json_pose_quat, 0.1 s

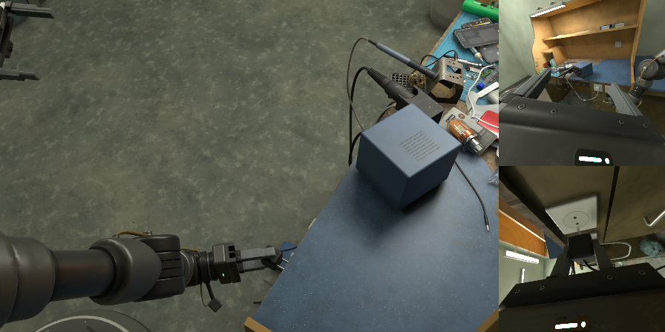R 498 -374 673, 64 -76 0, 0 0 -100, 39. L 475 71 1114, 42 -90 -7, -85 -37 -38, 110. Camera 140 -656 1654, 45 38 -81, 55 -83 -9
{"right": {"position": [0.498, -0.374, 0.673], "rotation": [0.242, -0.243, 0.663, -0.665], "gripper": 0.039}, "left": {"position": [0.475, 0.071, 1.114], "rotation": [0.247, 0.529, -0.505, 0.635], "gripper": 0.110}}

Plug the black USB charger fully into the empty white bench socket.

{"right": {"gripper": 0.029}}
